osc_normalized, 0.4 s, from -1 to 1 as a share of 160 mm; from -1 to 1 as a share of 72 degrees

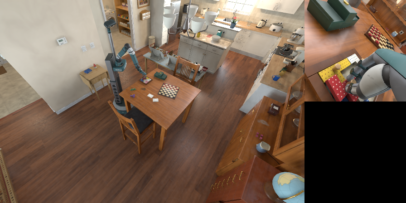R 518 -133 52, 3 0 -100, 95 -32 3, 4, tips 15 37 125, 24 56 125, 6 57 126. Base. Camera 741 -1996 1535, -3 65 -76, 100 5 1

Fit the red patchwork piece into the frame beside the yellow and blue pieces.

[0.001, 0.001, -0.064, 0.000, 0.000, 0.000, 1.00, 0.000, 0.000, 0.000, 0.000, 0.000, 0.000, 0.001, -0.006, -0.005, 0.000, 0.000, 0.000]
